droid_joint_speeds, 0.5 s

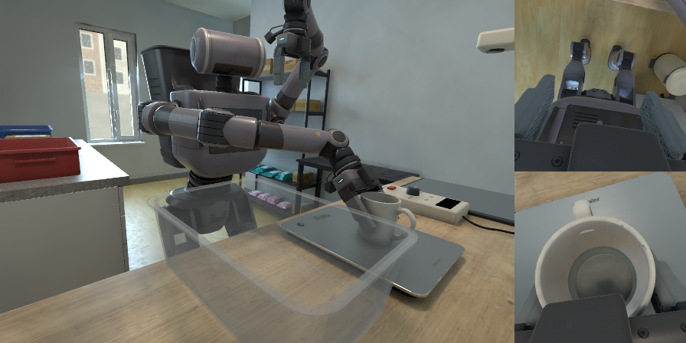R joints 89 -5 -97 52 50 -66 74, 664 10 68, 70 -7 -71, -9 -100 0, 82. L joints 147 13 -102 78 144 -103 66, 338 50 372, 0 0 -100, 0 -100 0, 94. Torso joints 354. Camera 889 -540 292, -74 63 -23, 64 76 4

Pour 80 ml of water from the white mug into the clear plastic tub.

[0.00, 0.00, 0.00, -0.01, 0.00, 0.00, 0.00, 0.00, 0.00, 0.00, 0.00, 0.00, 0.00, 0.00, 0.00, 0.00, 0.000]
